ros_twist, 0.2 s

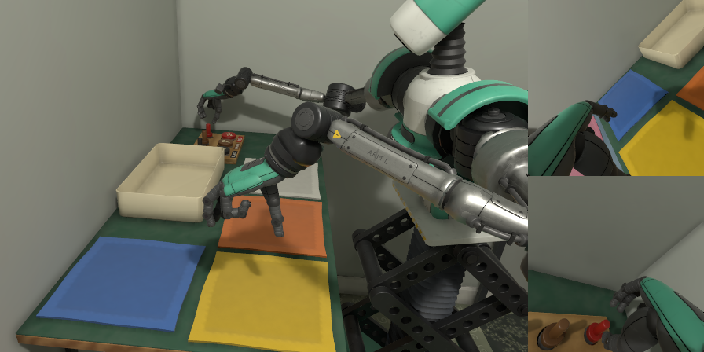R 632 -597 96, 19 -13 -97, 83 -51 23, 37, tips 14 21 125, 23 73 125, 6 73 125, -10 40 66, -22 39 60. L 439 255 190, 1 1 -100, -97 24 -1, 96, tips 15 11 123, 24 -104 125, 6 -105 125, -10 -40 66, -21 -39 59. Base. Camera 409 823 557, 0 -90 -44, -100 -3 4

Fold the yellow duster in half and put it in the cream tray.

right_twist: {linear: {x: -0.048, y: 0.129, z: 0.108}, angular: {x: 0.01, y: 0.06, z: 0.13}}
right_gripper: {position: 0.039}
right_thumb: {thumb_x: 0.005, thumb_y: -0.003, thumb_z: 0.000}
right_index: {index_x: 0.000, index_y: 0.000, index_z: 0.000}
right_middle: {middle_x: 0.000, middle_y: 0.000, middle_z: 0.000}
right_ring: {ring_x: 0.000, ring_y: 0.000, ring_z: 0.000}
right_little: {little_x: 0.000, little_y: 0.000, little_z: 0.000}
left_twist: {linear: {x: -0.006, y: 0.018, z: -0.035}, angular: {x: 0.00, y: 0.00, z: 0.00}}
left_gripper: {position: 0.096}
left_thumb: {thumb_x: 0.000, thumb_y: -0.005, thumb_z: 0.003}
left_index: {index_x: 0.000, index_y: 0.000, index_z: 0.000}
left_middle: {middle_x: 0.000, middle_y: 0.007, middle_z: 0.000}
left_ring: {ring_x: 0.000, ring_y: 0.000, ring_z: 0.000}
left_little: {little_x: 0.000, little_y: 0.000, little_z: 0.000}
cmd_vel: {linear: {x: 0.000, y: 0.000}, angular: {z: 0.00}}
